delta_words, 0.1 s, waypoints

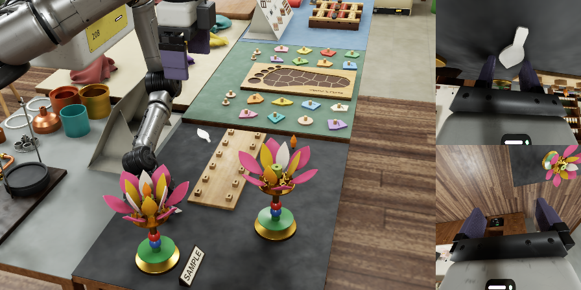R -65 325 753, 0 100 0, 31 0 95, 94. L -183 954 1118, 47 87 -15, 30 0 95, 47. Base. Camera 975, -3 55 83, 100 5 0

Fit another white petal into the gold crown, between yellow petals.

R right 0 L left 5 up 10 away 1 B500500500
